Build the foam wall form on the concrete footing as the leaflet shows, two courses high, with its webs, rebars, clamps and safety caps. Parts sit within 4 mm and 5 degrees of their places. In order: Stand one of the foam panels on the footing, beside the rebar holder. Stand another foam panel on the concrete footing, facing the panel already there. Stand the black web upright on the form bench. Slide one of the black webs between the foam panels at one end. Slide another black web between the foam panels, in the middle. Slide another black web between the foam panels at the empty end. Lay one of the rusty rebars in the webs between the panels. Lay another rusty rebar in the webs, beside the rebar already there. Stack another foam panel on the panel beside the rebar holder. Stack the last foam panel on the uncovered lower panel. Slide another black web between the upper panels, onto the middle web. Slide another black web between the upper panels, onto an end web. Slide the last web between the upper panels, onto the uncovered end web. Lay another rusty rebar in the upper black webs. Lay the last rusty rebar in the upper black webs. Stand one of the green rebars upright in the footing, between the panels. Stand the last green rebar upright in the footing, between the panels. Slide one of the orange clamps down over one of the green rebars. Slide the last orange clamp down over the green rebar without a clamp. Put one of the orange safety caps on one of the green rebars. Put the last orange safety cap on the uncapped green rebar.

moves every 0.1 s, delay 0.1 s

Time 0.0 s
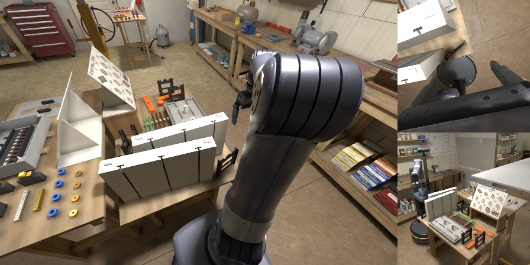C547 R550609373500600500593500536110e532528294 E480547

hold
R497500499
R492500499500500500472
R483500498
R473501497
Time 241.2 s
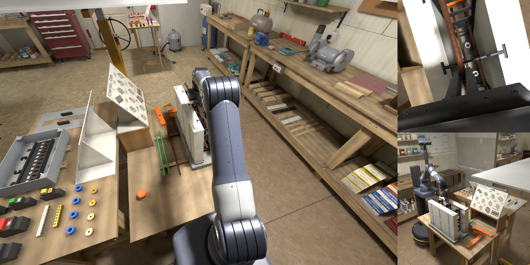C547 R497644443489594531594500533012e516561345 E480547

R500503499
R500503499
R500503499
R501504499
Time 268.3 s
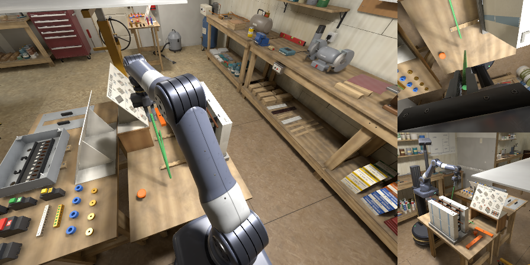C547 R451619379511596474594498533012e493550325 E480547

R511492477490500499500
R507494486494500499500
R503496494497501499500
hold
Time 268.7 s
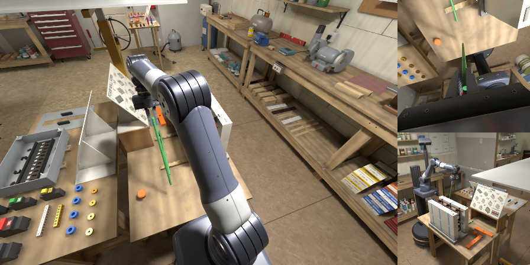C547 R454617372512593465594500533012e494548324 E480547

R501499499499500500500
hold
R502498499499500500490
hold
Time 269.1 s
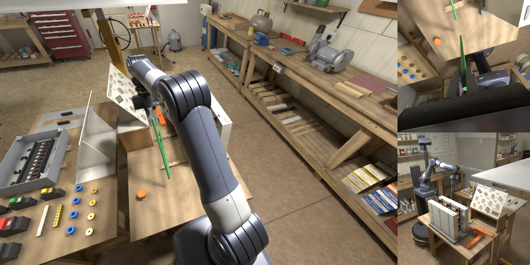C547 R454617372512593465594500533012e494548324 E480547

hold
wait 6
R502498498
hold
hold
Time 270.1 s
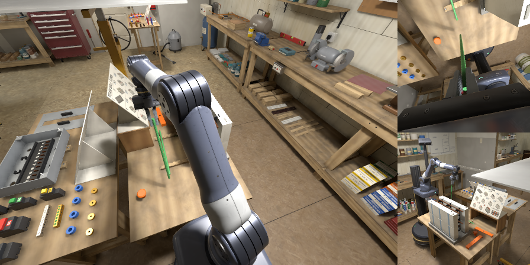C547 R454617372512593464594500533012e494548324 E480547

hold
R504496497499498500500
R508492494499496500500
R515487489500492500500
R520483486500489500500
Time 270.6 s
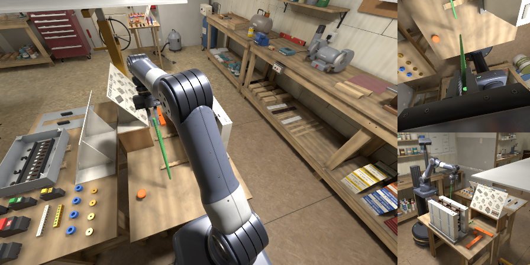C547 R458615370515593465592500539012e496545321 E480547

R524479483500485499500
R525477482500483499500
R525477482500482500500
R525478482500482500500
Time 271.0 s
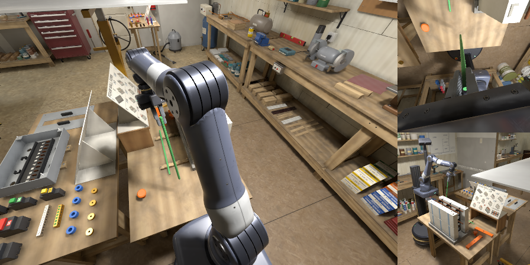C547 R468606363523593471579499561012e502537311 E480547

R524479483501482500500
R523480484501481500500
R522480485500481500500
R522480487500482500500
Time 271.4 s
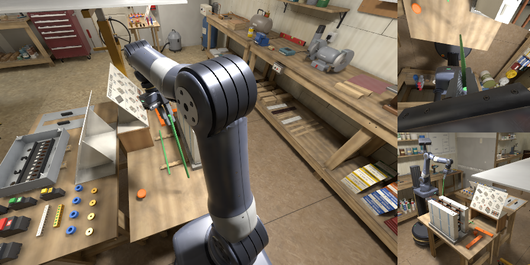C547 R478598356530593480559498581012e510531299 E480547

R522480489500482500500
R522480490501482500500
R521479492501482500500
R521479494501482500500
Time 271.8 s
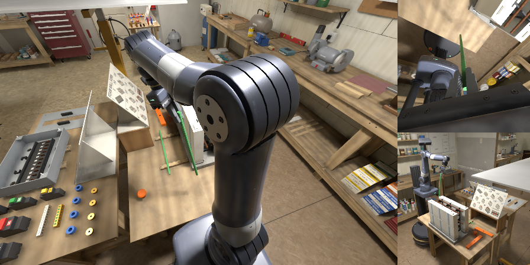C547 R487589352534594491534497594012e517528289 E480547

R521479497500481500500
R521479499500481500500
R520479502501482500500
R519479504501482500500
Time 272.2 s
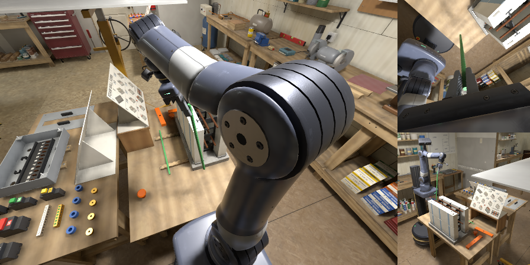C547 R495582351535594500509497600012e522526283 E480547

R519478506501482500500
R518478509501482500500
R518479512501481500500
R517480514501481500500
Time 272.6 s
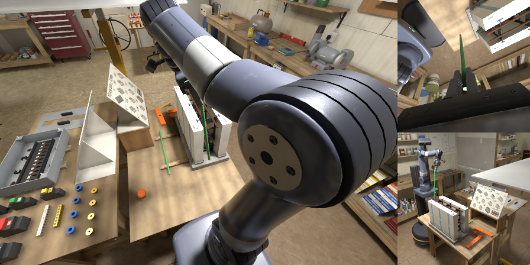C547 R504572356531594512477495597012e527526276 E480547

R516480515501482500500
R515479517501482500500
R514480519501482500500
R514481521501481501500
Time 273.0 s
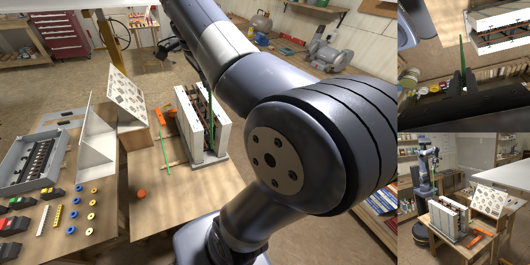C547 R510563363526595520452494587012e527526275 E480547

R514481522501481500500
R514480523501482500500
R513480524501482500500
R514479524501481500500
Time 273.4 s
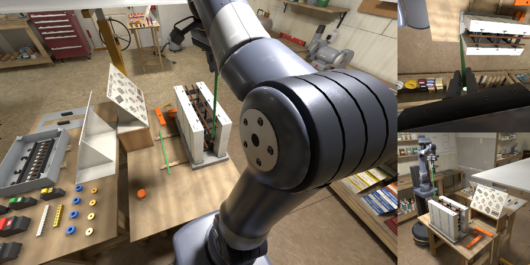C547 R516555374517595527429493570012e526526280 E480547

R515478525501481500500
R515478525501482501500
R515479524502485500500
R513482521502488500500
